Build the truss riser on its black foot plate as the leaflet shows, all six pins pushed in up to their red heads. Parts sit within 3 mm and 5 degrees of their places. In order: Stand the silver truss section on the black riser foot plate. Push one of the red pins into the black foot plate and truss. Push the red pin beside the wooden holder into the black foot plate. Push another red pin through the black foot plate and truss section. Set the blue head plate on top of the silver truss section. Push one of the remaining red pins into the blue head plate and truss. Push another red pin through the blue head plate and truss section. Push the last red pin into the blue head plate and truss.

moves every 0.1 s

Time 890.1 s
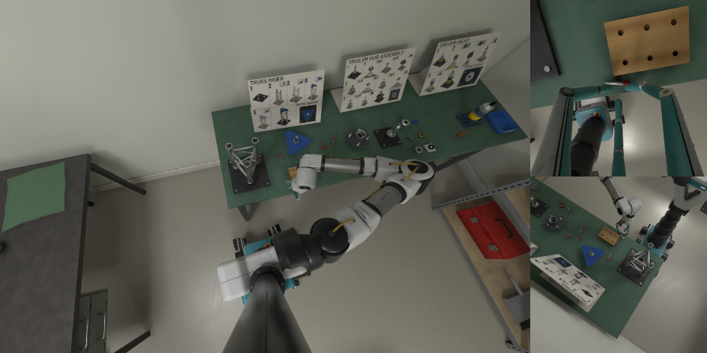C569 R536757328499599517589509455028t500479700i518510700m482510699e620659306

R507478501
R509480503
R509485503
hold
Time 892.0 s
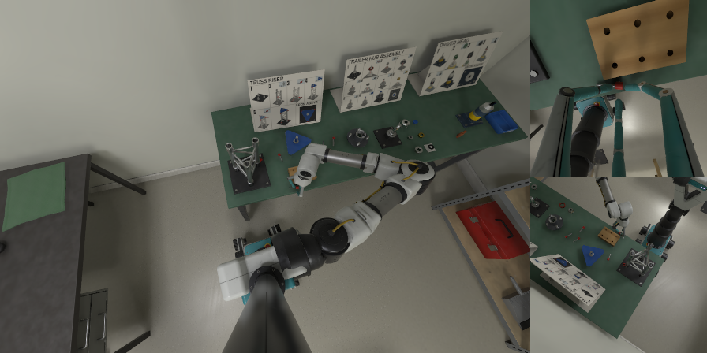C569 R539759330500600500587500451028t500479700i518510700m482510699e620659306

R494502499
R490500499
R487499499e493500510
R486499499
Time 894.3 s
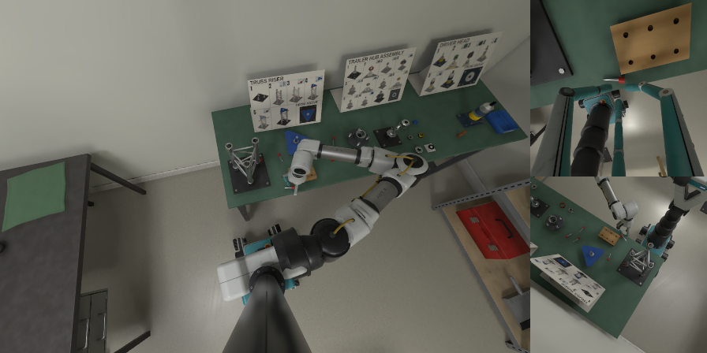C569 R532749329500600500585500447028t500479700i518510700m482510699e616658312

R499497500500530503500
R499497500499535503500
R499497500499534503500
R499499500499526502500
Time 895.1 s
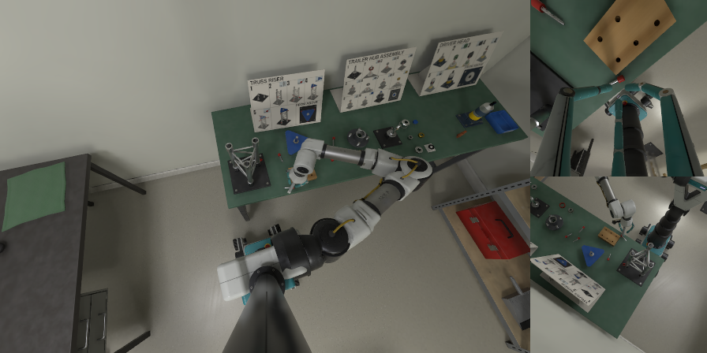C569 R531749330495600500550502414028t500479700i518510700m482510699e619658309

hold
hold
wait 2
R500503500
R501509502
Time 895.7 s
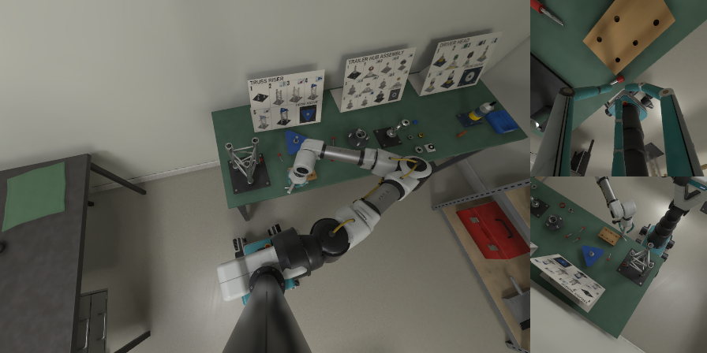C569 R531750330495600500550502413028t500479700i518510700m482510699e618659309

R502519505
R503525506e500503500
R503527505e500504500
R502524504e501502500
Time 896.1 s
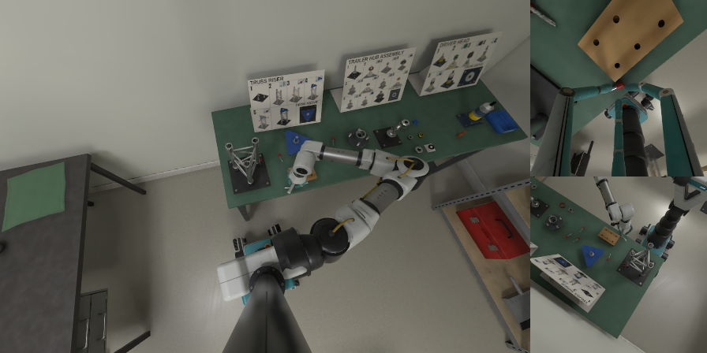C569 R532757332495600500550502413028t500479700i518510700m482510699e618660310

R501518501
R500512500
hold
hold
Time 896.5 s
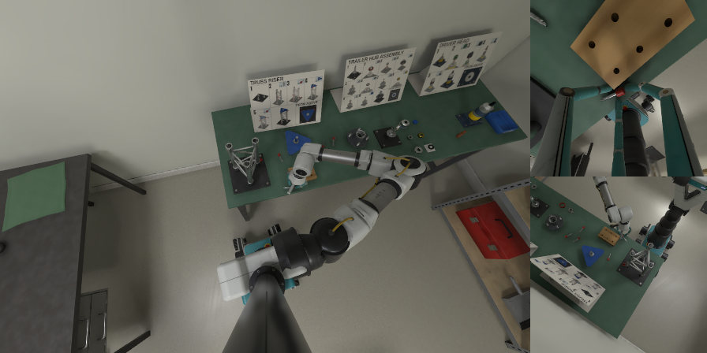C569 R532762332495600500550502413028t500479700i518510700m482510699e617661311

hold
Rt500505501i501501500m505497501
Ri499500499
Rt500506500m505497500
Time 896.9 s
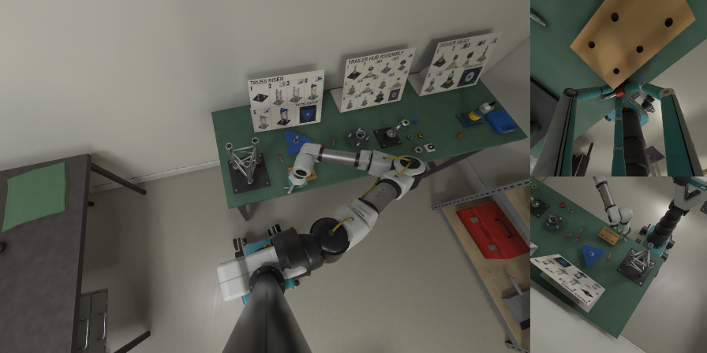C569 R532762332495600500550502413022t500484701i517510699m487508700e617661311

Rt500508499m507496499
hold
hold
Rt500505499i499499501m504497500
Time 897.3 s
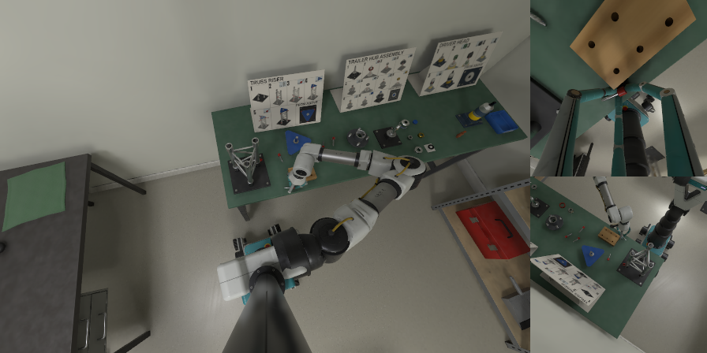C569 R532762332495600500550502413015t500490700i518511699m491506700e617661311

Rt500506498m506496499
Rt500507498i498498501m507495498
Rt500507498i497497500m508494497
Rt500507498
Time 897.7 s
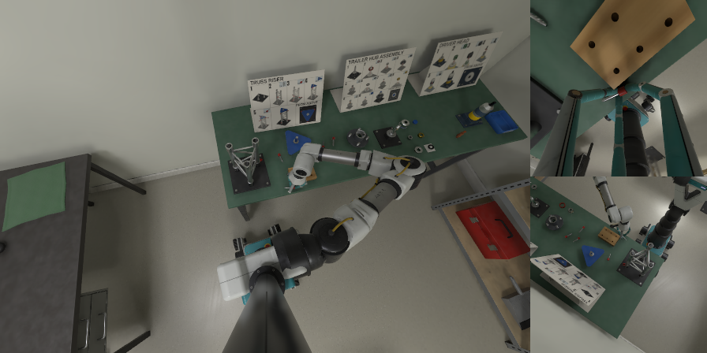C569 R532762333495600500550502413013t500491700i518511700m492506701e617661311

Ri496496498m507493496
hold
hold
hold
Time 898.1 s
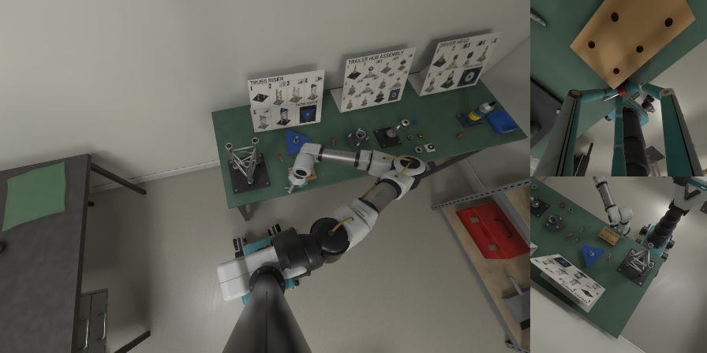C569 R532762332495600500550502413013t500491700i518510700m492505700e617661311

R498494499500501501500
R496486498501504501500
R491473496501510500500t500500499i499500500m501498500
R484461492501517500500i498500499m501497499
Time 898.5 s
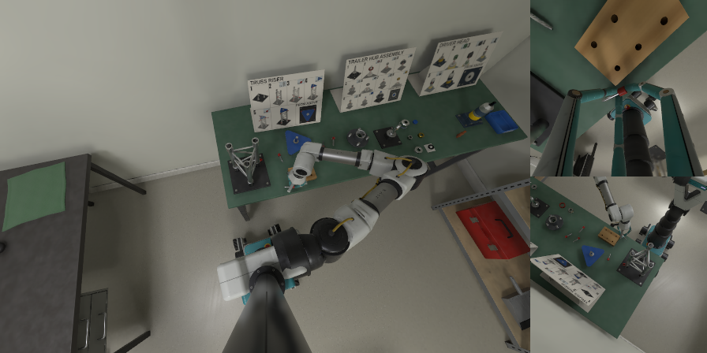C569 R531758332495600501545503411015t500490700i518510700m491505700e617661311

R473455489501525500500i497500499m502496498
R463455486501531500500t500502500i496499499m504496498
R452461481502538500500t500504500i496498499m506496497e467498539
R442469478502542501500t500506499m507496497e451501550
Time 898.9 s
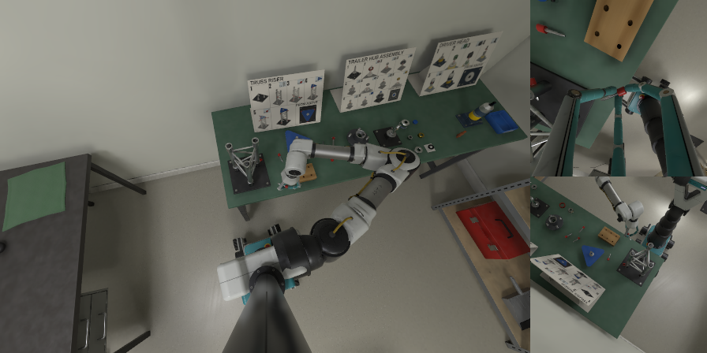C569 R519744328495600504512505401014t500490700i517511699m491504700e612660318

R434481475502546502500
R430492474502548502500
R431504476502548503500
R435513480502545503500
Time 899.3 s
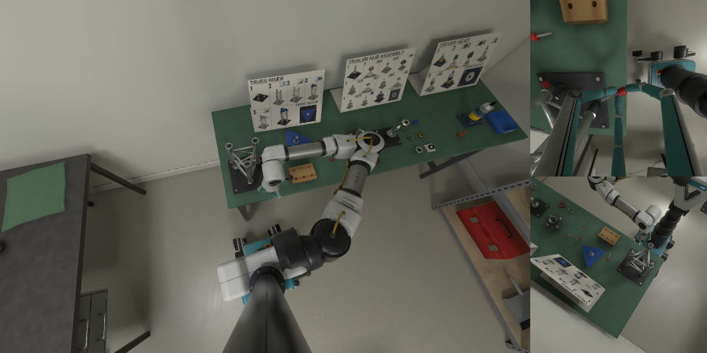C569 R498742321497600509462507408014t500490700i517511699m491505699e589663337

R443519486502539504500
R453522492502532504500
R464522498502525503500e463522508
R473521502502518503500e475515504
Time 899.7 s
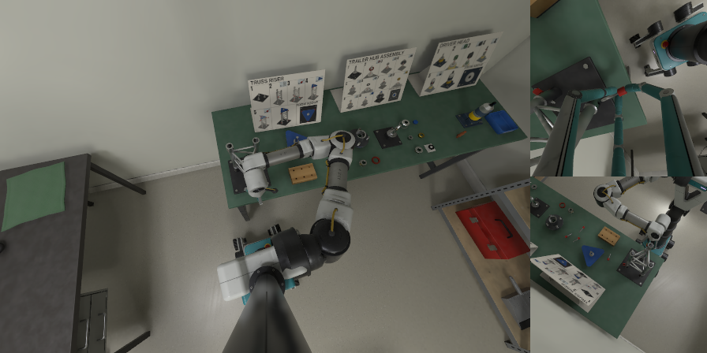C569 R484749319497599512432507427014t500490700i517511699m491505699e569672344

R483515504501511502500e488509501
R490510505501506501500
hold
hold
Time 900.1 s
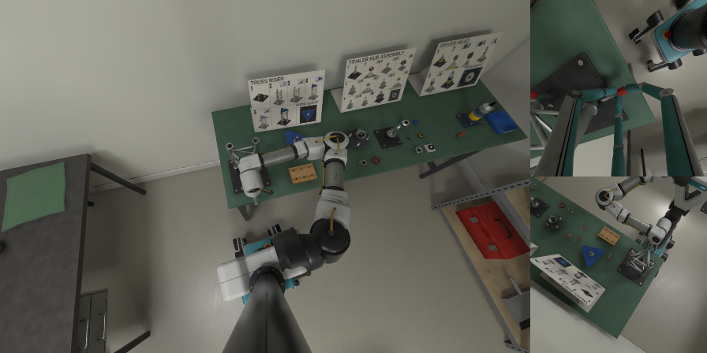C569 R481753321497599513427507432014t500490700i517511699m491505699e565675345

hold
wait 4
R499499500
R498500502499500500500
R498500504498500500500
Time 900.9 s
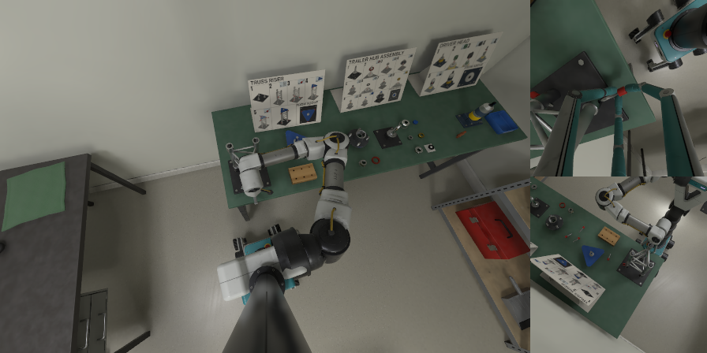C569 R481753322497599513427506432014t500490700i517511699m491505699e565675345

R498500506
R498499507
R497499506
R497499506
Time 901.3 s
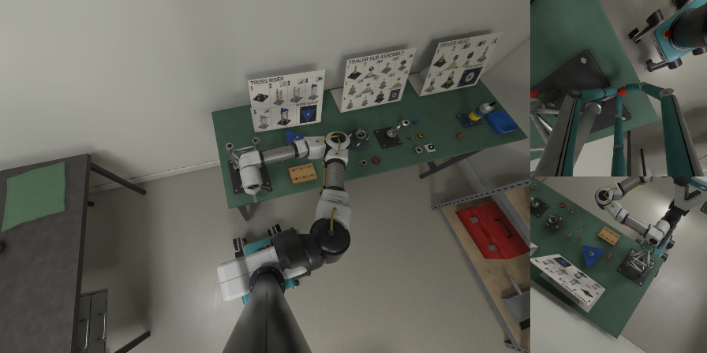C569 R480753324497599511427505432014t500490700i517511699m491505699e566674345

R497499506
R497499506
R498499506501500500500
R498499506503500500500
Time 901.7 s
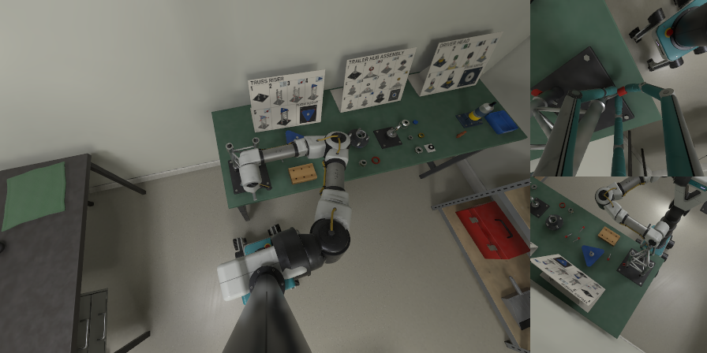C569 R480753326497599512427506432014t500490700i517511699m491505699e566674345

R498499506504500500500
R498499506505500501500
R497499505506500501500
R498500505506500502500
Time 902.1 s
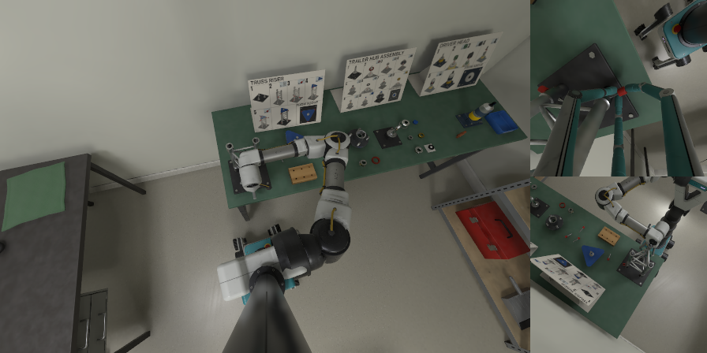C569 R479753329496599517427509432014t500490700i517511699m491505699e566674345

R498500504506500501500
hold
R499499501
hold
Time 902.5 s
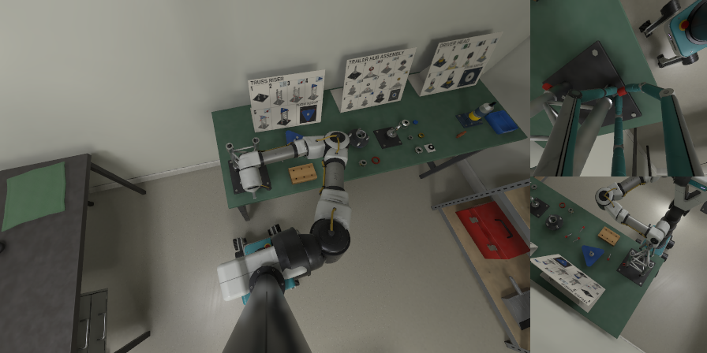C569 R479753330495598521427511433014t500490700i517511699m491505699e565674345

R499499499501500500500
hold
hold
hold
R499498499502500501500t500501500i500499500m501500500
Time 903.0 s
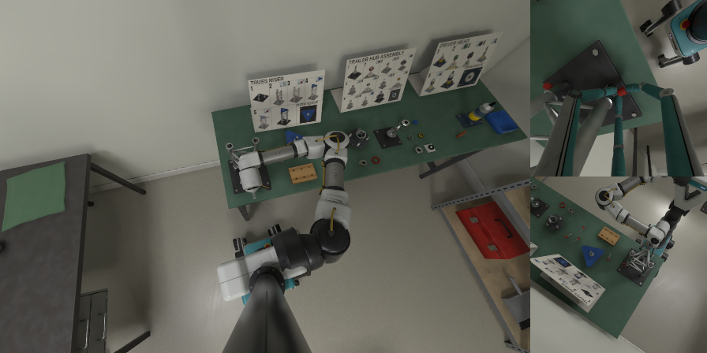C569 R479753330495598521427511433014t500490700i517511699m491505699e565674345

R499497499504500501500t500501500i500499500m501500500
R499495499507500502500t500499500i501500500m499500500
R499494499510500502500t500498500i501501500m499500500
R499493500511500503500t500498500i502502500m498501500
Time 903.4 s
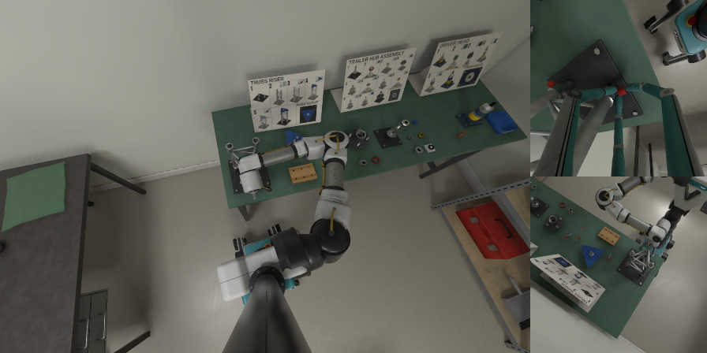C569 R479752331494596527427514433017t500489700i519511700m490506700e564674345

R499493501511500503500t500497500i502502500m497501500e497496501
R498494504509500502500t500489499i506504500m490505499
R497496506506500501500t500482498i510505500m485508499
R496497509t500478498i512506500m481510499
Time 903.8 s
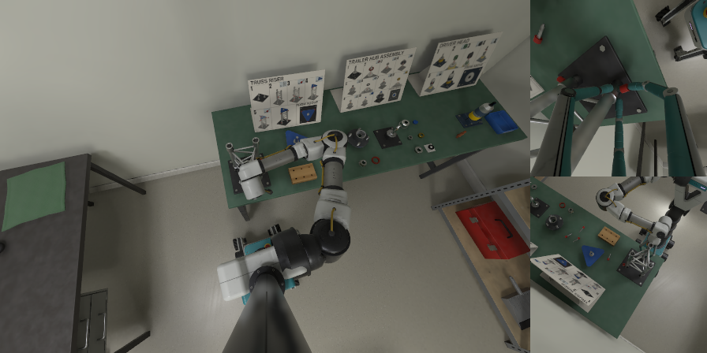C569 R478750333491593537426519435037t500477700i525515700m482511699e563673346

R496498511t500486499i507503500m485507500
R497499509t500499500i502501499m497501500
R498499507t500505501i498499500m503498501
Rt500505501
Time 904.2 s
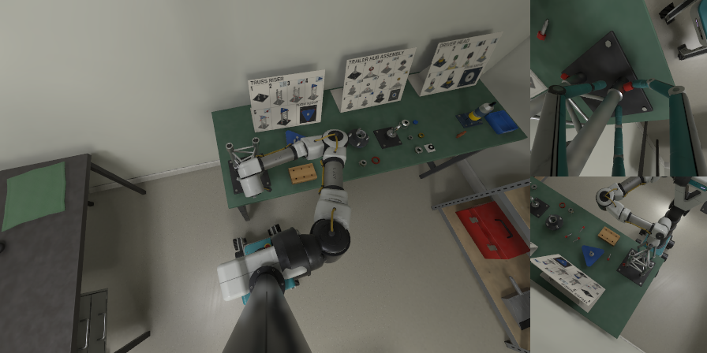C569 R477750336491592538426519435055t500467699i531518699m471516699e563672346

Rm503499500
R500499495
R501499489
R504499480
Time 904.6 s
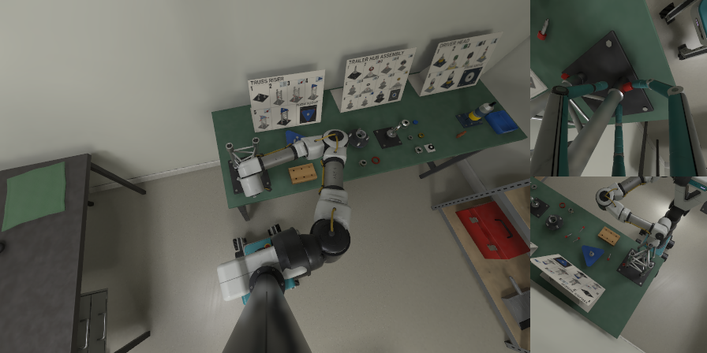C569 R478750336491592538426519435052t500469700i531518700m474515699e563673346

R506499472i499499500
R506499470i498499500e495505500
R506500473i497498500e494504500
R503500482i497498500
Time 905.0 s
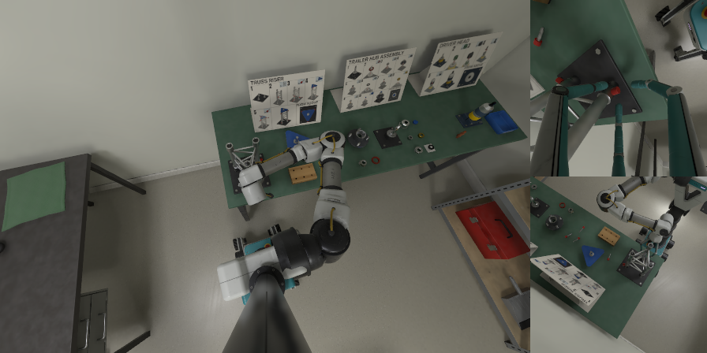C569 R479750328491592538426519435050t500469700i529517700m474515699e561675346

hold
R500499496
hold
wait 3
R503497496t500506500i495497500m504497500
